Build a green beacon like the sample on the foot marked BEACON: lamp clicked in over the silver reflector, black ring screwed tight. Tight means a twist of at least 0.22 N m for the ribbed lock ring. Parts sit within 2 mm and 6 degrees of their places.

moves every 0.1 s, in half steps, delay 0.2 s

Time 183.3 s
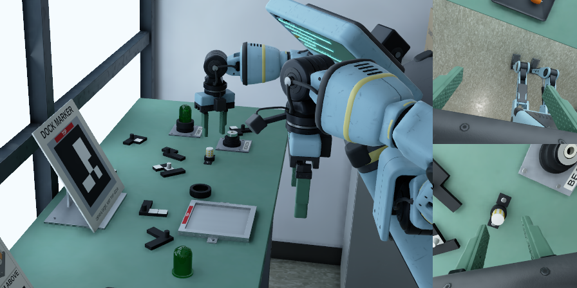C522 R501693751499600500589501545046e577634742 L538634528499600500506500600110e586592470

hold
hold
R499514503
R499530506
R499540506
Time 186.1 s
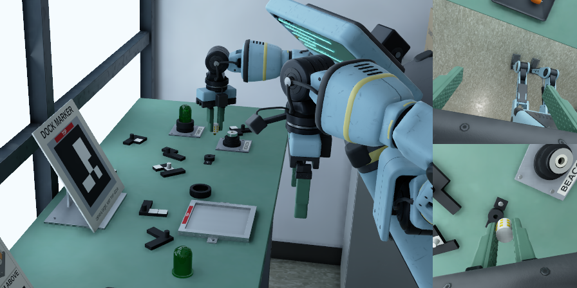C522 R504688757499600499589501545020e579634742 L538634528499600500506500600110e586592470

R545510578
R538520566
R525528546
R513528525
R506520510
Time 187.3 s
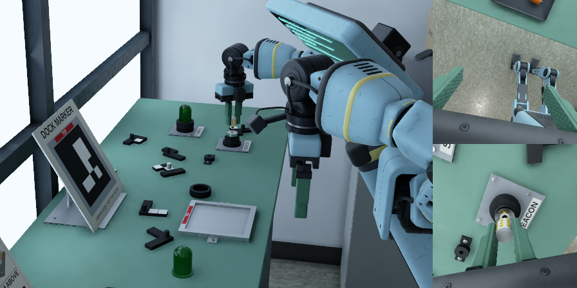C522 R516693780499600499589501545020e584636744 L538634528499600500506500600110e586591470

R500508500
R500508500
R500508500
R500506500
R500504500
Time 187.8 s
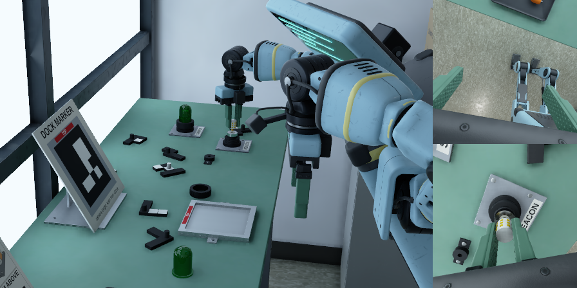C522 R516695780499600499589501545020e584636744 L538634528499600500506500600110e586591470

R500504500
R500506500
R500506500
R500508500
R500512500
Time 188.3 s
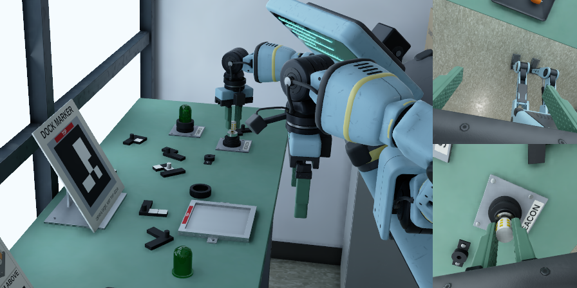C522 R516697780499600499589501545020e584637744 L538634528499600500506500600110e586591470

R500514500
R500516500
R500520500
R500522500
R500522500
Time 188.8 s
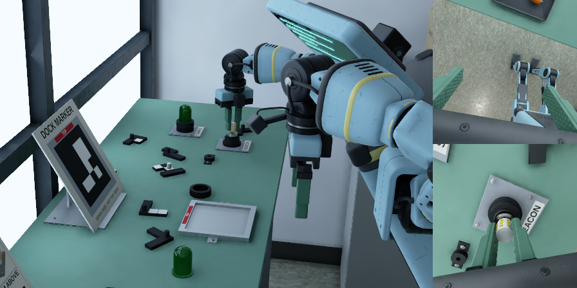C522 R516698780499600499589502545020e584637744 L538634527499600500506500600110e586591470

hold
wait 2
R500510500
R500504500
R500500500
R500496500
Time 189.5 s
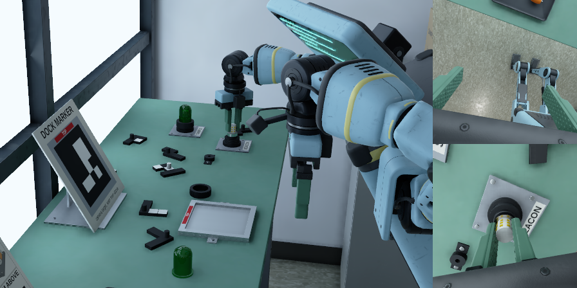C522 R516699780499600499589501545020e584637744 L538634527499600500506500600110e586592470

hold
hold
R500500500
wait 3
R500500500500500500518
hold
hold
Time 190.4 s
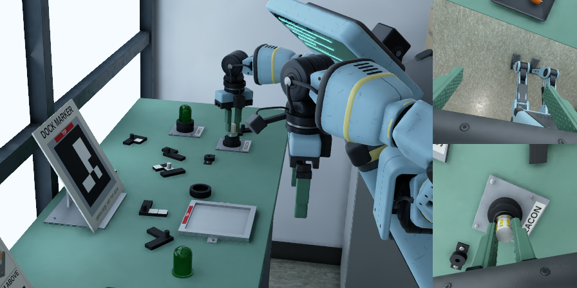C522 R516699780499600499589501545020e584637744 L538634528499600500506500600110e586591470

hold
hold
hold
R502472499500500500530
R500444493
R493438464
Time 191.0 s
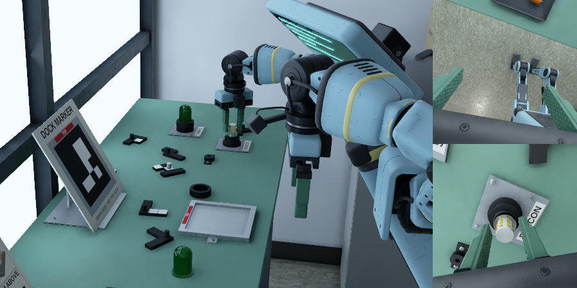C522 R516698780499600499589501545039e584637744 L538634528499600500506500600110e586591470

R488446429
R485466407
R483486399
R482498395
R481500393
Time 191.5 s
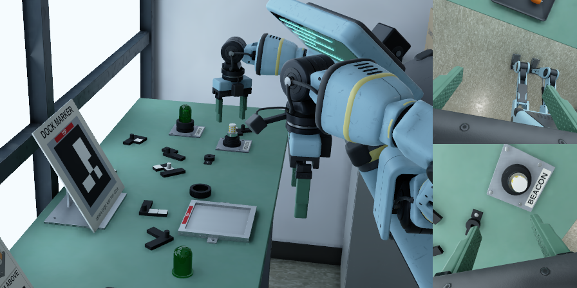C522 R514684764499600500589501545068e588635745 L538634528499600500506500600110e586591470

R483502392
R483502392e481490496 Le498500501
R481502393e474486493
R481500393e467488490
R483502392e462490489
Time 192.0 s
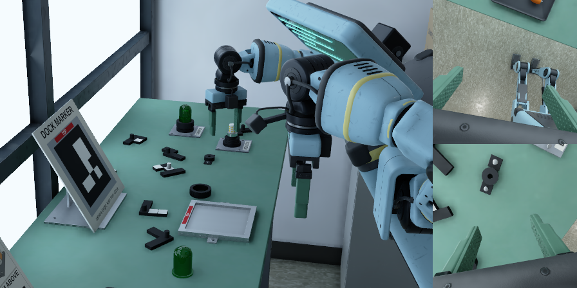C522 R509684734499600500589501545068e586635744 L538634528499600500506501600110e586591470

R481500393e457486485
R481500393
R482500395
R484500394
R483500392
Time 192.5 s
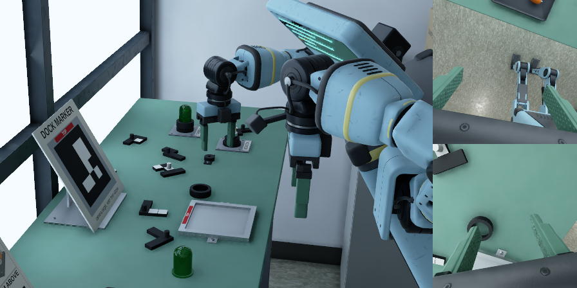C522 R504684705499600500589501545068e574631740 L538634528499600500506500600110e586591470

R481500393e438486464
R481500393e436480456
R484500394
R484500394499500503500
R482500395
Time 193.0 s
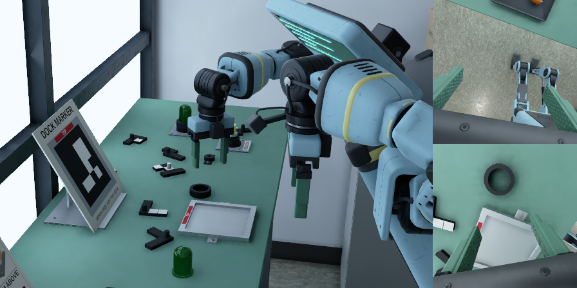C522 R499685676500600499589501545068e557627730 L538634528499600500506500600110e586592470

R482500395
R483500392e441486426
R483500392
R484500394
R484500394
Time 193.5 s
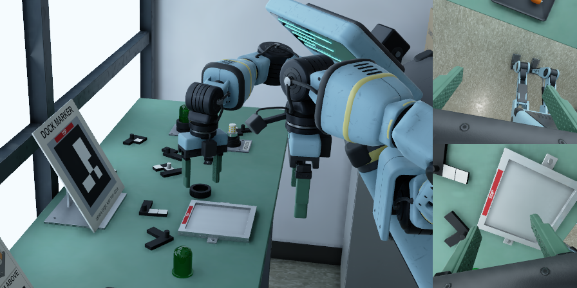C522 R495685647499600499589501545068e539625713 L538634528499600499506501600110e586592470

R484500394
R484500394e465498408
R484502394e472494404
R484502394
R483506397
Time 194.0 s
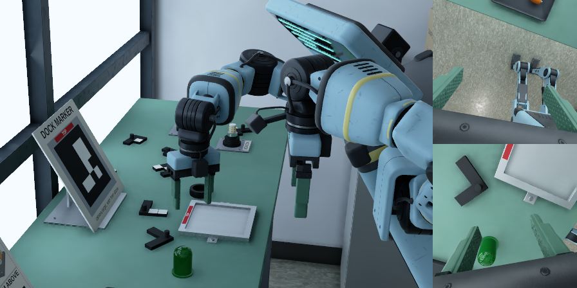C522 R490685617499600499589501545068e526624688 L538634528499600500506501600110e586592470

R484512401
R488522422
R493530448
R495520474
R497508492
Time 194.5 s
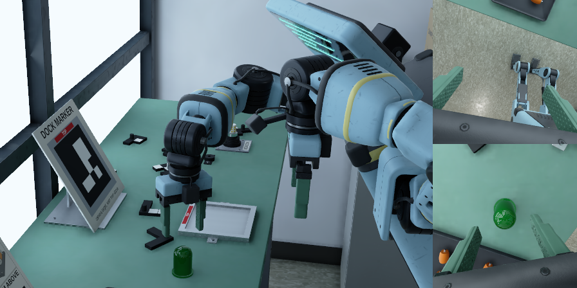C522 R486688592499600500589501545068e522627662 L538634527499600500506500600110e586592470

R498500501
hold
R501504502
R505522504
R509544506
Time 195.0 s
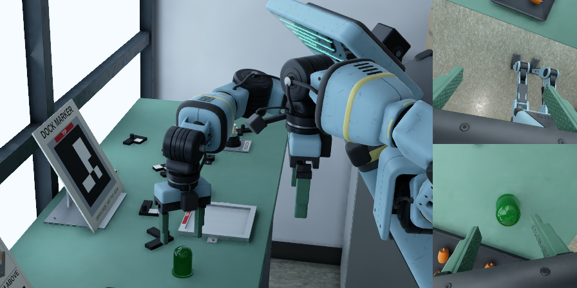C522 R486690590499600499589501545068e522629658 L538634528499600500506500600110e586592470

R506560506
R504566502
R501556502
R500538500
R500520500
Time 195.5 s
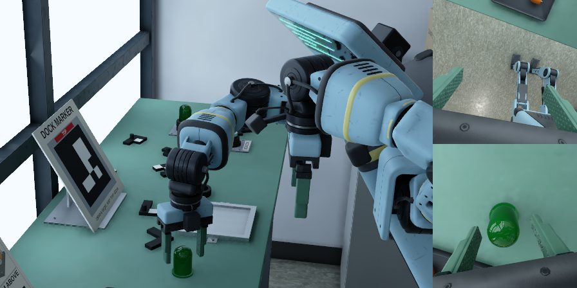C522 R487702591499600499589501545068e521635660 L538634528499600500506500600110e586592470

hold
hold
R500500500
R500500500500500500460
R500500500500500500460
R500500500500500500460
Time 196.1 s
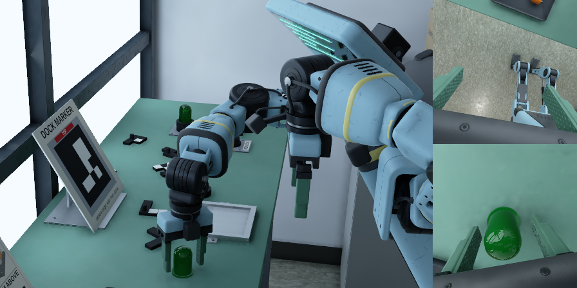C522 R487708591499600499589501545068e521638659 L538634528499600500506500600110e586592470

R500500500500500500460
R500500500500500500490
R500500500500500500490
R500500500500500500490
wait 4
R500472500
R500442504
R501418513
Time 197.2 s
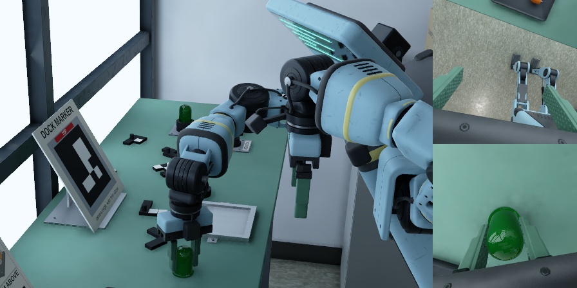C522 R487708591499600499589501545040e521638659 L538634528499600500506500600110e586592470

R504408528
R506414551e509444551 Le502500499
R511430572
R514456591
R516480602
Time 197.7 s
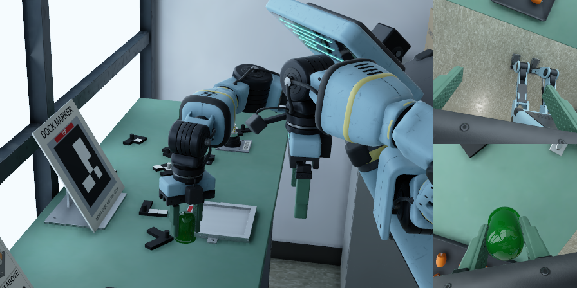C522 R488687598498600499589502545040e522626667 L538634527499600500506500600110e586592470

R516494606
R516500606
R516500606
R514500607e543500589
R514500607e549496583
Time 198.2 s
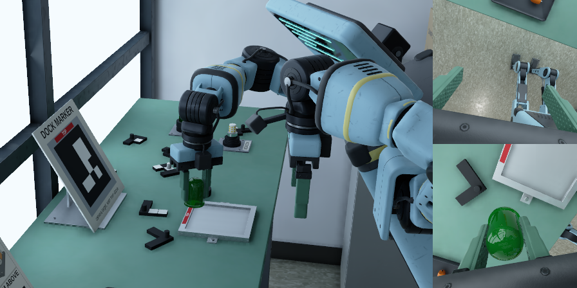C522 R492681625498600499589502545040e529622693 L538634528499600500506500600110e586592470

R516500606
R516500606
R516498606
R516500606
R516500606e565510560
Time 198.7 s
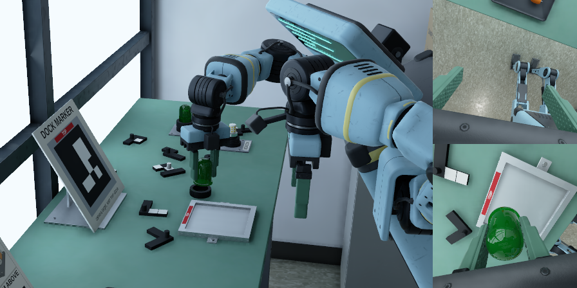C522 R497681654498600499589502545040e543623717 L538634528499600500506500600110e586592470

R516500606e565508553
R516500606502500499500e564512547
R516500606e562514541
R516500606e562514536
R517500608e561514532
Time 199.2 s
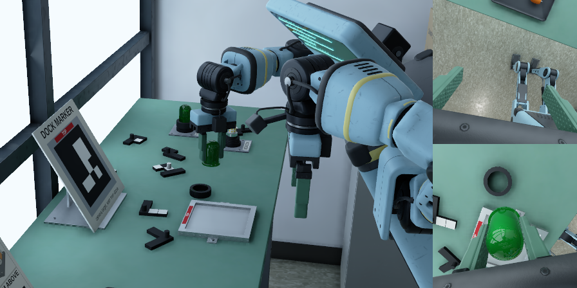C522 R501681683498600499589502545040e561627733 L538634528499600500506500600110e586592470

R516500606
R516500606
R516500606
R516500606
R518498605
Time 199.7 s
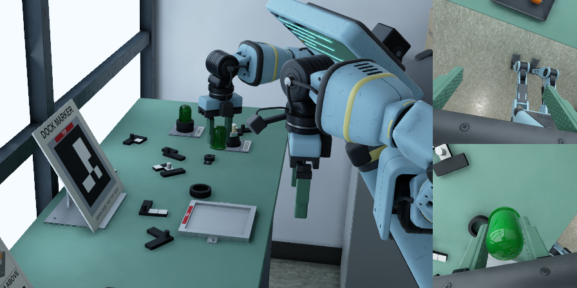C522 R506681713498600499589502545040e577631742 L538634528499600500506500600110e586592470

R518500605
R516500606502500499500
R516500606
R518500605
R518500605500500500500e503496498
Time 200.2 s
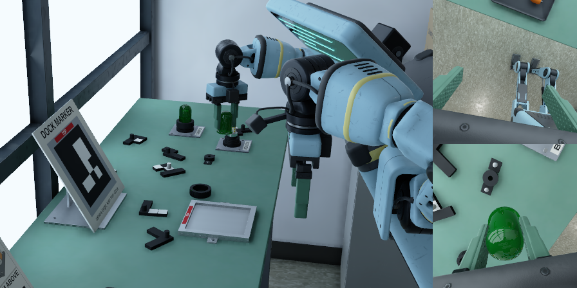C522 R510681739498600499589502545040e587635744 L538634528499600500506500600110e586592470

R517504603e495492496
R513512598
R511522588
R508532561
R506540534
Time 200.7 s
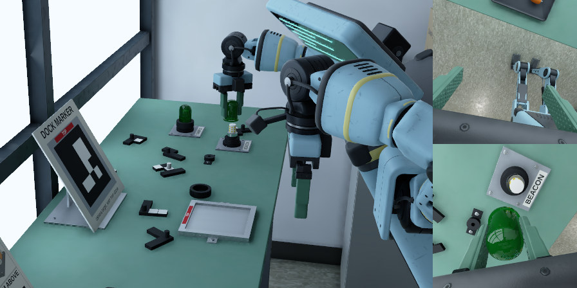C522 R515682770499600498589502545040e587634744 L538634528499600500506500600110e586592470

R501542513
R499540503
R497526499
hold
R500502500
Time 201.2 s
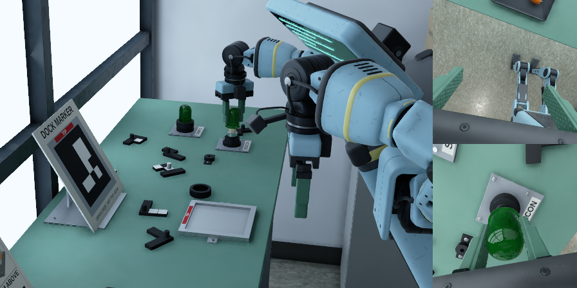C522 R516692780499600499589501545040e585636744 L538634528499600500506500600110e586591470

hold
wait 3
R500504500
R502506499
R502508499
R500508500
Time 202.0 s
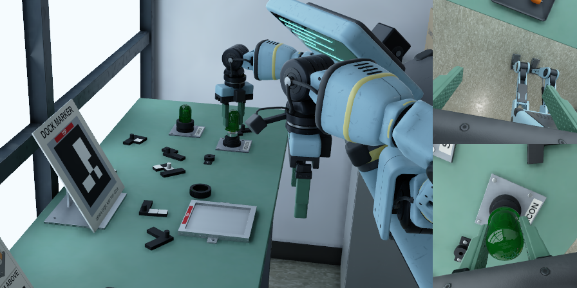C522 R516694780499600499589502545040e584637744 L538634528499600500506500600110e586591470

R500506500
R500506500
R500506500
R500506500
R500504500
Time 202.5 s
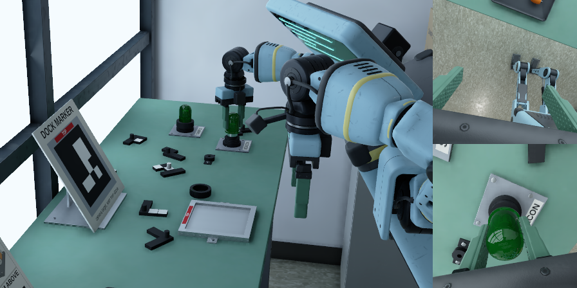C522 R516696780499600499589502545040e585637744 L538634528499600500506500600110e586591470

R500504500
R500506500
R500506500
R500506500
R500506500
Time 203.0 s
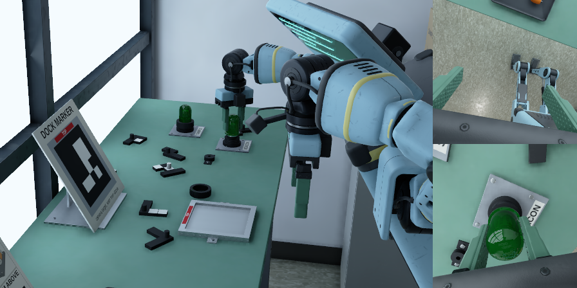C522 R516697780499600499589502545040e585638744 L538634528499600500506500600110e586591470

R500506500
R500506500
R500506500
R500508500
R500508500
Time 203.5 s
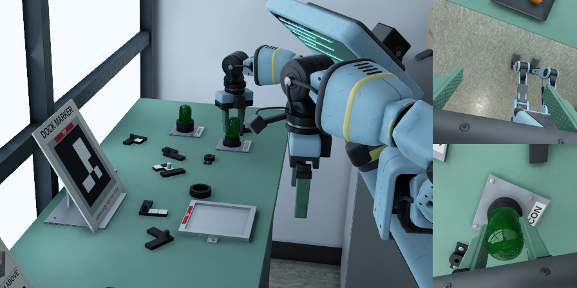C522 R516699780499600499589502545040e584638744 L538634528499600500506500600110e586591470

hold
R500502500
hold
hold
R500502500500500500520
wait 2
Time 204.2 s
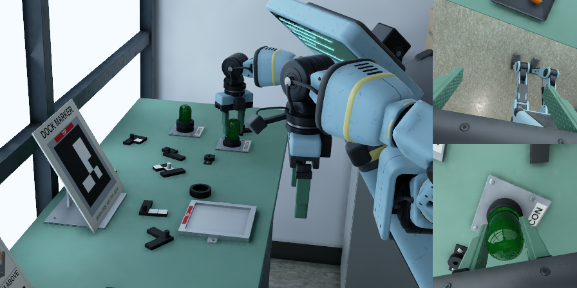C522 R516700780499600499589502545040e584638744 L538634528499600500506500600110e586591470

hold
hold
hold
R500472500500500500524
R498444497500498500500
R494430475500486500500
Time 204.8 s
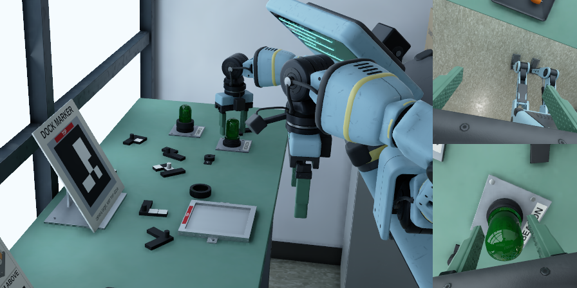C522 R516701780499600499589502545060e584639744 L538634528499600500506500600110e586591470

R489432453500474500500
R480454425500470500500
R476480404500468500500
R474494393500468500500e499492498 Le498500501
R474500393499468498500
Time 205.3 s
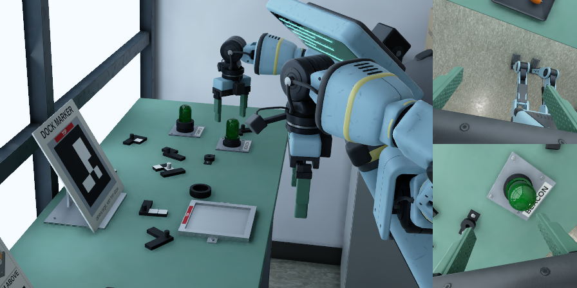C522 R513685767498600500579502561084e587636744 L538634528499600500506500600110e586591470

R473500391499468498500
R473502391500468500500
R474502393500468500500
R474500393500468500500
R473500391498470501500e459486484
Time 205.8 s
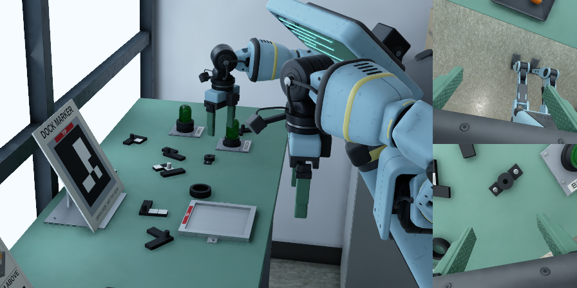C522 R506684737499600500557501582084e584634744 L538634528499600500506500600110e586592470

R471500392498470501500e452482481
R472502394500468500500e444486476
R475508395499468498500e442490473
R476526399497468499500e444498472
R479544411498470501500e449506473
